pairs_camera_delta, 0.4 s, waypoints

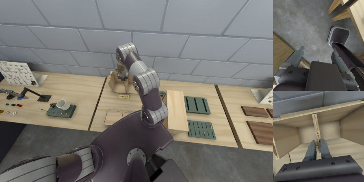R -117 -113 907, 1 26 97, 100 7 -3, 19. L -474 497 478, 0 50 87, 82 -49 28, 94. Base. Head -34 60. Camera 1741, 0 -50 -87

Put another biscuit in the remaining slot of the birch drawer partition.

R: position x=+1 y=-4 z=-7 rotation rx=-0.1 ry=+0.0 rz=+0.0 grip=-1 | L: position x=+0 y=+0 z=+0 rotation rx=+0.0 ry=-0.1 rz=+0.0 | base forward=+0 left=+0 turn_left=+0.0
